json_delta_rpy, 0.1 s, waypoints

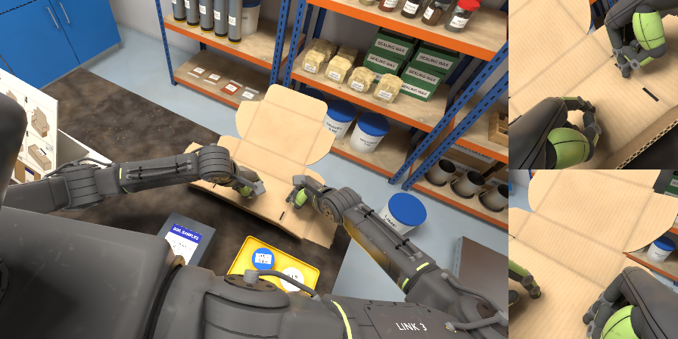R 428 -298 15, -3 45 -89, 99 -11 -9, 0, tips 21 44 80, 17 47 124, 6 44 74, -10 40 66, -22 39 60. L 393 -172 22, -22 -4 -98, -89 41 18, 0, tips 32 -78 94, 29 -109 122, 5 -40 64, -10 -37 59, -22 -37 54. Base. Camera 9 -214 702, 59 4 -81, 17 -98 7

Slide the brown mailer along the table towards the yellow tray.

{"right": {"position": {"x": -2.0, "y": -5.3, "z": -6.0}, "rotation": {"roll": -0.6, "pitch": 0.7, "yaw": -0.1}, "thumb": {"thumb_x": 1.3, "thumb_y": 0.3, "thumb_z": 0.7}, "index": {"index_x": -1.9, "index_y": 6.6, "index_z": 1.8}, "middle": {"middle_x": 0.0, "middle_y": 0.0, "middle_z": -0.1}, "ring": {"ring_x": -0.2, "ring_y": -0.2, "ring_z": 0.4}, "little": {"little_x": 0.0, "little_y": 0.4, "little_z": 0.6}}, "left": {"position": {"x": 0.1, "y": 0.1, "z": 9.6}, "rotation": {"roll": 0.8, "pitch": 1.0, "yaw": 0.2}, "thumb": {"thumb_x": 0.7, "thumb_y": 0.1, "thumb_z": 0.6}, "index": {"index_x": -1.6, "index_y": 3.0, "index_z": 1.4}, "middle": {"middle_x": -0.1, "middle_y": 0.9, "middle_z": 0.8}, "ring": {"ring_x": 0.2, "ring_y": 0.0, "ring_z": 0.5}, "little": {"little_x": 0.2, "little_y": 0.0, "little_z": -0.1}}, "base": {"forward": 0.1, "left": 0.0, "turn_left": 0.0}}
